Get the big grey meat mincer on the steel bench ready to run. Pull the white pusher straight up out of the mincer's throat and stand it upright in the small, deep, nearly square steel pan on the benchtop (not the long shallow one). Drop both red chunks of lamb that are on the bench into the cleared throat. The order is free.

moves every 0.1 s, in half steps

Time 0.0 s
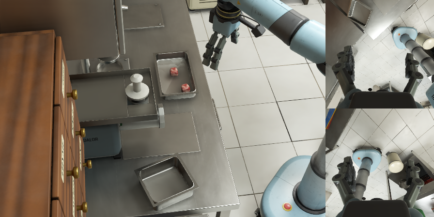C549 R630806665499600500562501579104e689775619 L545722489500600499562501579104e601673433

hold
hold
L493502497501498502500
L482506494503496505500
L468512490505494511500
L454518486507492515500
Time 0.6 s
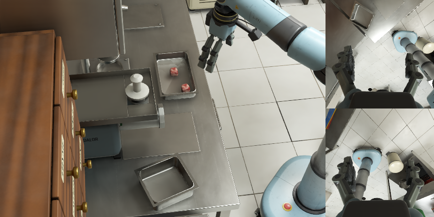C549 R630806665499600499562501579104e689775619 L540724487495600502559502581104e600677432

R502498499 L444524485508490516500
L435530486509488518500
L428536486510486520500
L422544488511482521500e474610504
L416550494510478524500e473622517
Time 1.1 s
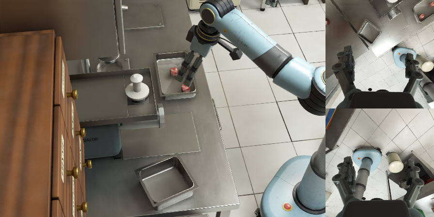C549 R630806665499600500562501579104e689775619 L522733484478597509548503588104e595698430

L415558503509476522500e471624530
L419562513510476520500e471618544
L422566525510476520500
L428568536509476518500
L435566547507476515500
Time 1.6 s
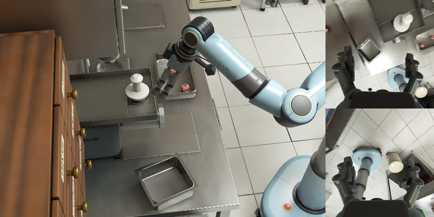C549 R630806665499600500562501579104e689775619 L502750489461591511528500596104e588728443

L444564558505476511500
L453560569504478510500
L463554577502482511500
L473544581501484509500
L481536580500488507500
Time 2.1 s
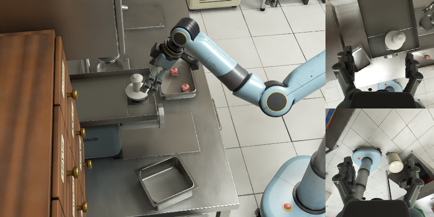C549 R630806665500600500562501579104e689775619 L491764507453588507512499599104e583747468

L488526576499490506500
L494520570500492504500
L497512559499492503500
L500508545
L500504531499498503500
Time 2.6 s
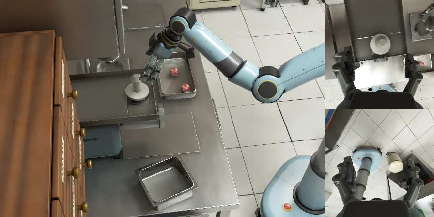C549 R630806665500600500562501579104e689775619 L490769522451587503506500600104e582753487

L501502516
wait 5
L502498499
hold
L502498499
hold
hold
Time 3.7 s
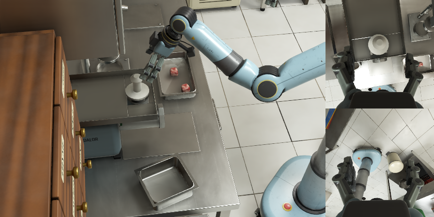C549 R630806665499600500562501579104e689775619 L490769523450587503506500600104e582753489

L488522500500500500464
L473546503
L462564503
L458568505
L464564503
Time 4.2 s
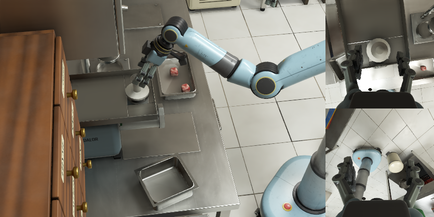C549 R630806665499600500562501579104e689775619 L482780524451587503506500600068e582753493

L473550503
L487526501
L496508500
hold
hold
L500500500500498500461
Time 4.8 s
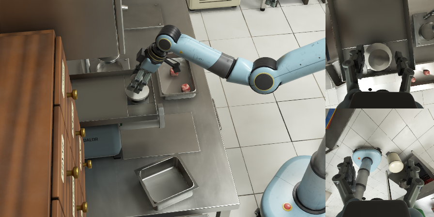C549 R630806665499600500562501579104e689775619 L479787524450587503506500600068e581752496

hold
hold
hold
hold
hold
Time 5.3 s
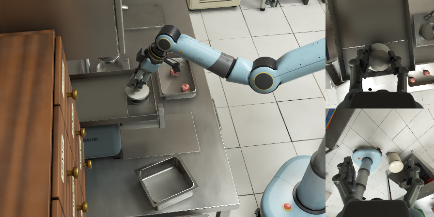C549 R630806665500600500562501579104e689775619 L479788524450587503505500600038e581752496

hold
hold
L502490499
L502466499
L502434499
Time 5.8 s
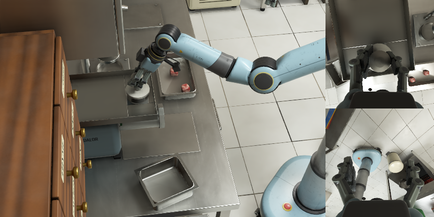C549 R630806665500600500562501579104e689775619 L479785524450587503505500600034e581751496

L500406500
L502394499
L502388496
L504390488498496501500
L512410459497488499500
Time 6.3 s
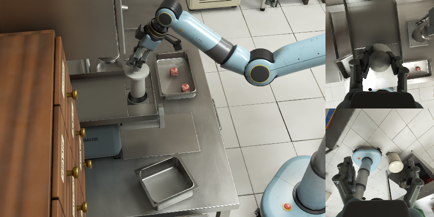C549 R630806665500600500562501579104e689775619 L479760523450587502504500600034e576743497

L522436430496478498500
L532468407495472496500
L535490398492470495500
L540500395491470494500
L546502396489470493500
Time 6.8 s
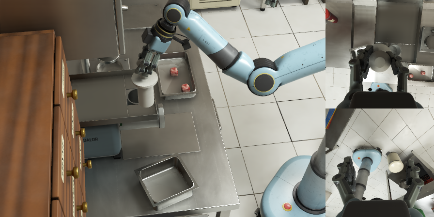C549 R630806665500600499562501579104e689775619 L487751501454588487482505598034e576742483

L549516401492468495500
L546536408496466498500
L540554414500466500500
L537566420502466503500
L534572427504466507500
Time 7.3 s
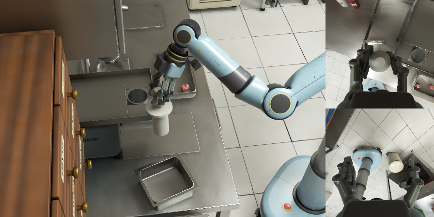C549 R630806665499600499562501579104e689775619 L497761478461588472454508589034e584744460

L534574429507466507500
L530574439506470506500
L527574448505474504500
L518568468504484502500
L509554485501492502500
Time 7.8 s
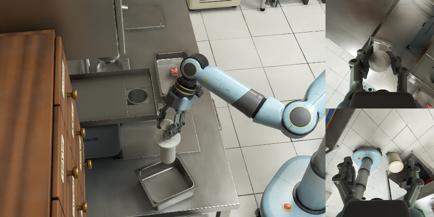C549 R630806665499600499562501579104e689775619 L504781464463587467434500575034e594742444

L504530495
L503508501500498500500
hold
hold
L502498499
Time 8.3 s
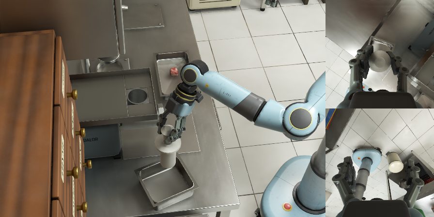C549 R630806665499600500562501579104e689775619 L504785464463587466433500574034e595743444

R500506500e500506500 L502504499e501504497
R500518500e500518500 L502516499e501516497
R502530499e500532500 L501528502e500530500
R502540499e500540500 L501540502e500540500
R500550500e502544499 L500548500e501546502
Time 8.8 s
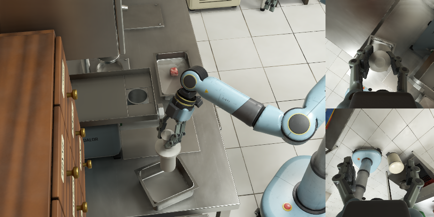C549 R630813665500600499562501579104e689781619 L504792464463587466433500574034e595749444

R501552502e502544499 L502550499e503546501
R503544501e502544499 L500542500e500542500
R503540501e500544500 L501538502e499540498
R502542499e500544500 L503540501e499542498
R500544500e500544500 L503542501e501542497
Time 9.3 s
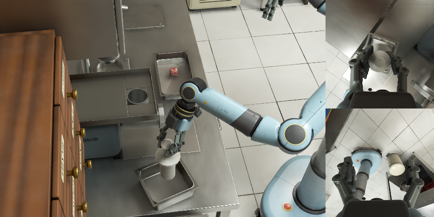C549 R630825665500600499562501579104e690792619 L504804464463587466433500574034e595761444

R500542500e500544500 L500542500e499542498
R500542500e500544500 L500542500e499542498
R500542500e500544500 L500540500e499542498
R502542499e500544500 L503540501e499540498
R502544499e500544500 L503540501e499540498
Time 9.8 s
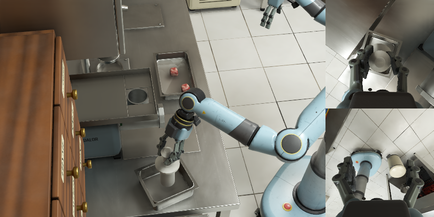C549 R630837665499600500562501579104e690804619 L504816464463587466433500574034e595772444

R501544502e500544500 L502542499e499540498
R501544502e500544500 L500540500e499540498
R500540500e500544500 L500540500e499540498
R500536500e498544501 L501536502e498538497
R500528500e497542502 L503528501e497532495
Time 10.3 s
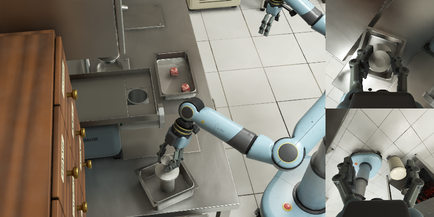C549 R629847665499600500562501579104e689815619 L504826464463587466433500574034e595782444

R501516502e498528501 L502514499e497518495
hold
hold
hold
hold
L500498500500500500500
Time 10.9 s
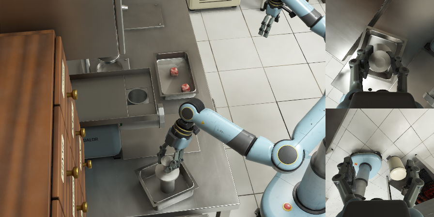C549 R630848665499600500562501579104e689818619 L504826464463587467433500574034e594784443

hold
hold
R502500499
hold
L500500500500500500524
hold
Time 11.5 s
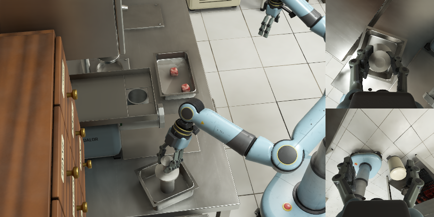C549 R630849665500600500562501579104e689818619 L504826464463587467433500574036e594784443

hold
hold
hold
hold
L504494502
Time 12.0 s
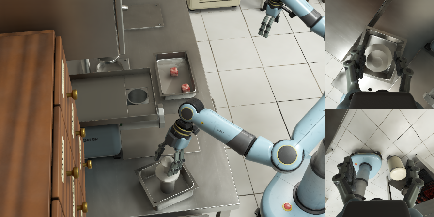C549 R630849665499600500562501579104e689818619 L504826464463587467433500574064e594784443

L516472511
L529446524
L540424541500504500500
L543424561500514500500
L540458591500530500500
